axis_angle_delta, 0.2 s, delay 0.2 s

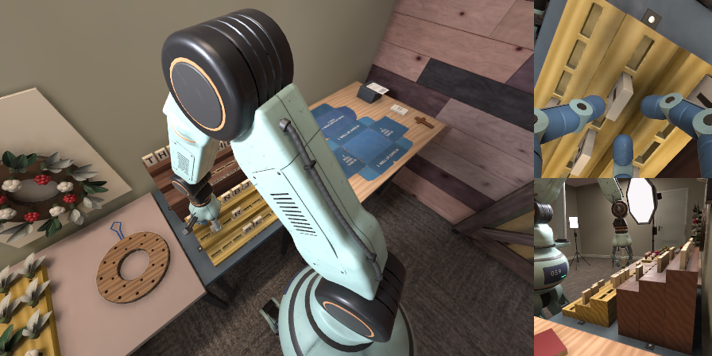R 386 119 127, 1 1 -100, 100 0 1, 34, tips 0 -25 146, 21 13 146, -22 12 146. Base. Camera 29 164 790, 46 -37 -80, -63 -78 0

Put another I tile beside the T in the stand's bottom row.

position: 0.0 0.0 -2.6; rotation: 0.38 0.49 0.79 0.1; thumb: 0.0 0.1 0.0; index: 0.0 0.0 0.0; middle: 0.1 0.0 0.0
base: 0.0 0.0 0.0
